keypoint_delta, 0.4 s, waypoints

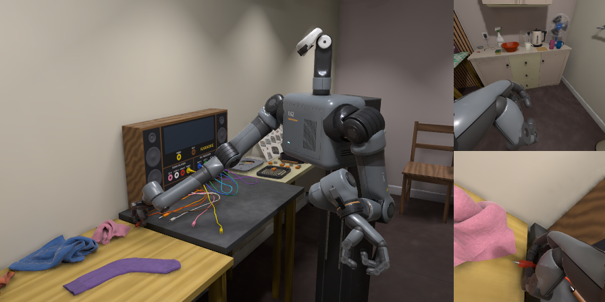R -399 715 1496, -4 100 4, -63 -6 78, 2, tips 17 32 107, 25 56 108, 6 44 73, -13 40 65. L 310 490 756, -35 84 -42, -88 -13 46, 11, tips 18 -27 108, 26 -65 109, 6 -44 75, -13 -40 67. Base. Camera 702, 0 25 97, 100 1 0

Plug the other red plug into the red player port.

R500500500497500503503500496t501506498i500495498m500500496r500500496 L500500500505500498497499502t500500500i500500500m500500500r500500501 B500500500
